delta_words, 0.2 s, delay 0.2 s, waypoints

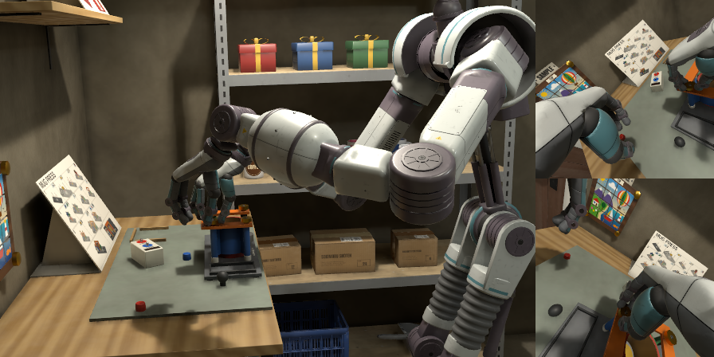R -160 473 1673, -4 100 0, -100 -4 -4, 16, tips 18 40 152, 35 73 154, 8 80 154. L -179 405 1449, 0 100 0, 93 0 -36, 34, tips 21 -31 153, 34 -86 154, 9 -85 154. Base. Camera 623, -1 22 98, 100 3 0

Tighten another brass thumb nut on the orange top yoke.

R down 1 away 2 cw 1 close 14t512525491i496487495m500485494 L up 1 away 1 open 1t500501500m500499500 B500500500
